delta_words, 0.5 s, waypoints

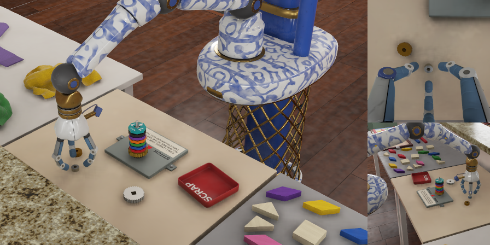R -277 947 1200, -1 100 -1, 32 -1 -95, 47, tips 0 -32 147, 27 16 147, -27 15 146. Base. Camera 980, 1 56 83, 100 -2 0

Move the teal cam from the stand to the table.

R right 75 up 102 away 24 open 10t500496500i505503500m496502500 B500500500
